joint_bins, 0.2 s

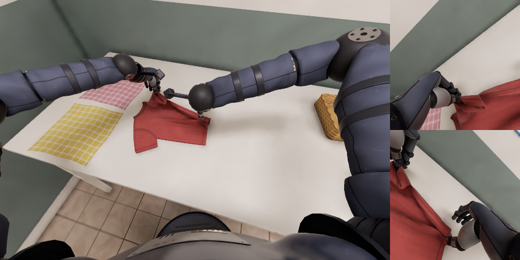R joints 98 22 -115 110 -131 82 -64, 541 -73 88, 8 -2 -100, 95 -31 9, 39, tips 15 20 124, 21 75 126, 4 74 125, -13 75 122, -27 76 109. L joints 89 34 -101 86 59 -46 49, 667 115 101, 8 -3 -100, -95 31 -9, 0, tips 14 -42 126, 22 -53 126, 4 -51 125, -13 -47 121, -27 -49 109. Torso joints 657. Base. Head -5 55. Camera 122 -6 558, 57 -5 -82, -9 -100 0

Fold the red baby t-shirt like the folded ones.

126 122 130 117 132 125 123 99 128 127 128 128 129 128 128 130 128 128 127 128 128 128 128 128 128 128 128 128 128 128 0 128 128 128 128 128 128 128 128 128 128 128 128 128 128 128 128 128 128 128 128 128
